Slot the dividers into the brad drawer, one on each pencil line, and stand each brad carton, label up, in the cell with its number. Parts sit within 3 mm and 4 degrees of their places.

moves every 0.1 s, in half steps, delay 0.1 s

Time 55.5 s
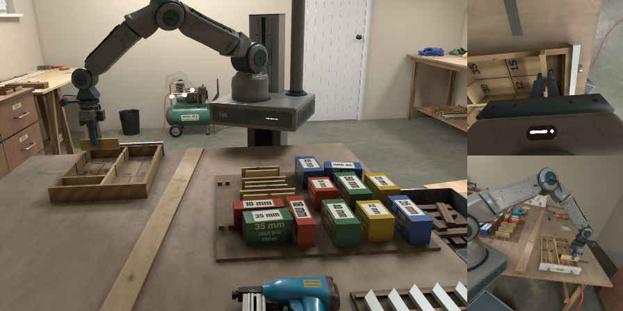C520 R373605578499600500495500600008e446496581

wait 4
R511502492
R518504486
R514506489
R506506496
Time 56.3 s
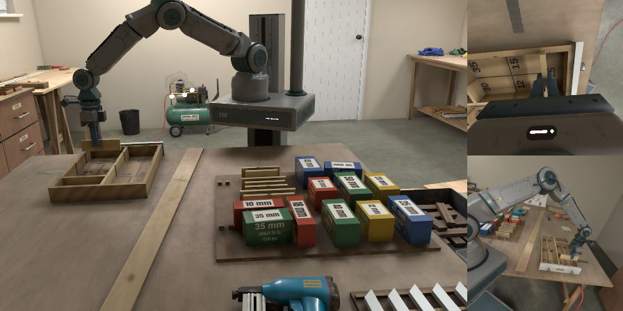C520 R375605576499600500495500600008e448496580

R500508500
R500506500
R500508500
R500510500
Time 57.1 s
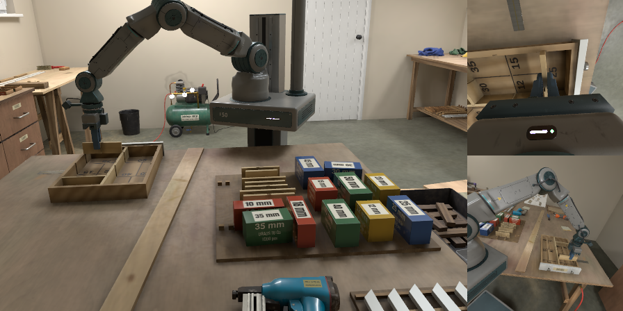C520 R376608576497600500495500600008e447496580

hold
R498514499500502496500
hold
hold
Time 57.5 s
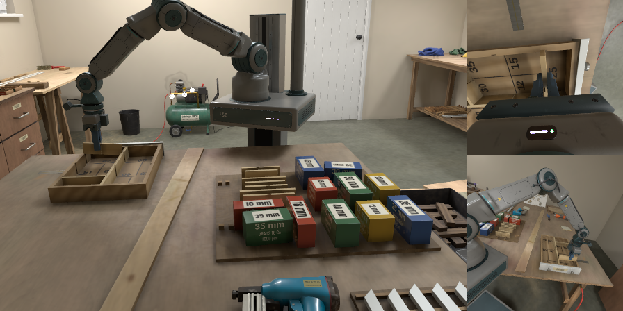C520 R376608576498600500495500600008e447497580

R498500499
R497486501
R494470504
R493462505
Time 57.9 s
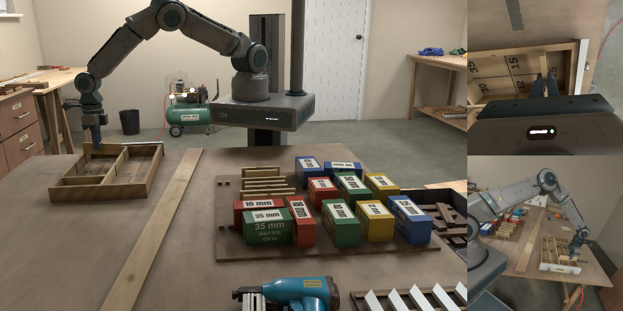C520 R376608576499600500495500600008e447497580

R491476509
R489494510
hold
R497500501
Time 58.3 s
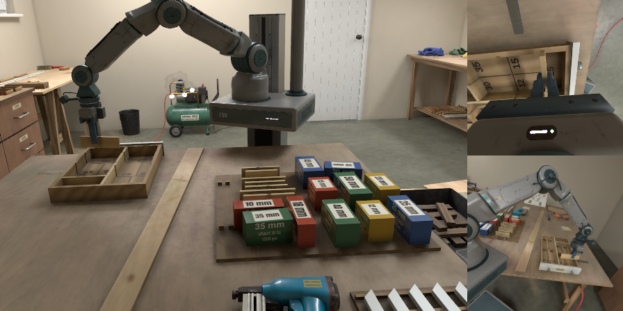C520 R374603578499600500496500600008e447495582

hold
hold
hold
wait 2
R510510494501500498500
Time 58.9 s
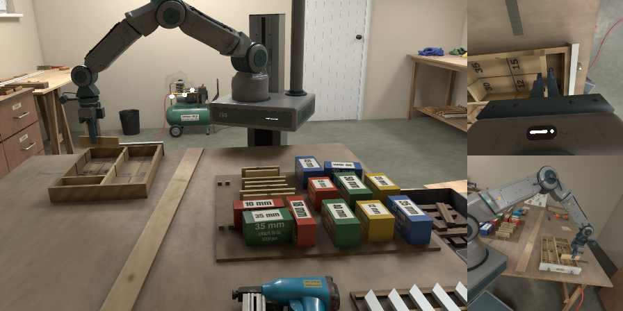C520 R374603578499600500495500600008e447495582

R517518488500500496500
R514518489
R504512495
R500508500
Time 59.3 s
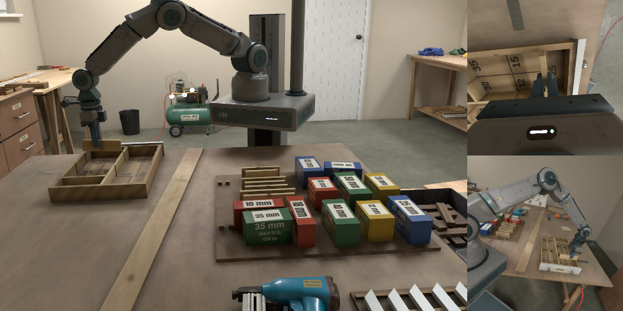C520 R376606576501600500495500600008e447496581

R500506500
R502504501
R502504501
R499502502
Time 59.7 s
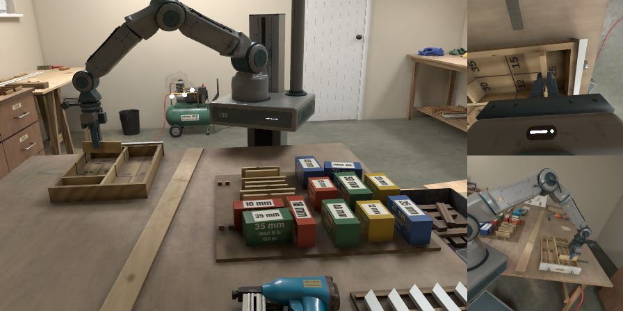C520 R376607576501600500495500600008e447497581

R497502501
R498500499
R499500497
R502500496
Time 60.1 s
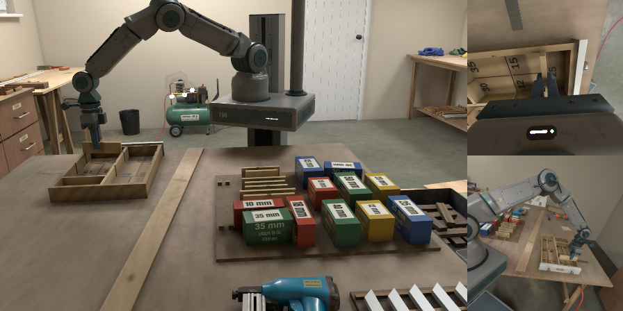C520 R376607576501600500496500600008e446497581

R503502499
R502502501
hold
R499502502
hold
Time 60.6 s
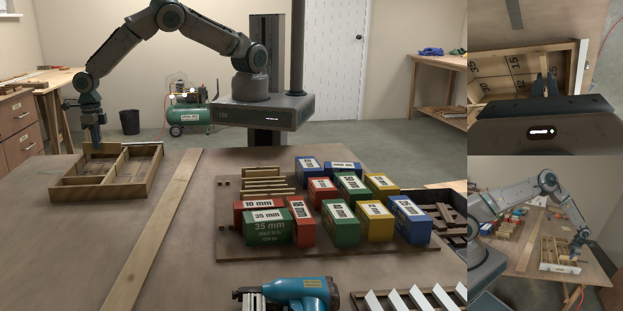C520 R376608576501600500495500600008e446497580

R500508500
R500512500
R500514500
hold
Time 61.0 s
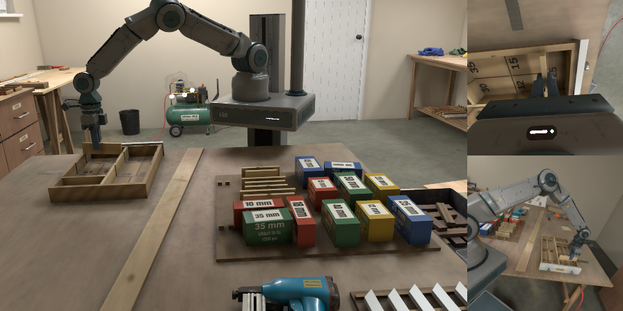C520 R376608576500600499496501600008e446498580

hold
R500498500
R500484500
R496470505
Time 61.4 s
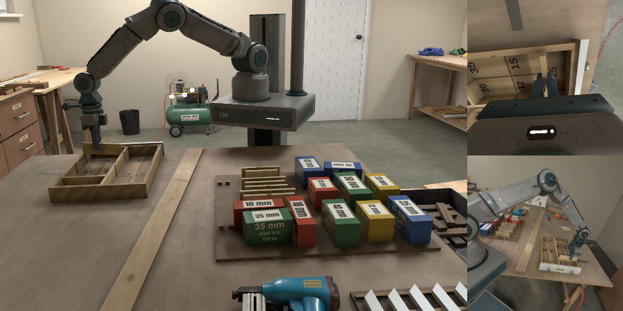C520 R376608576500600500495500600008e446497580

R492462507e506488501
R489476508
R488494507
hold
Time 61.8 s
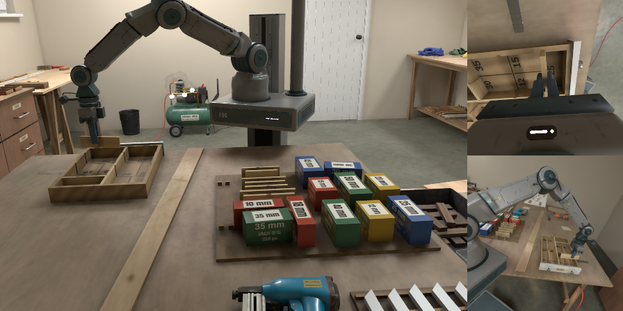C520 R374602577501600499495501600008e447495581

hold
hold
hold
hold
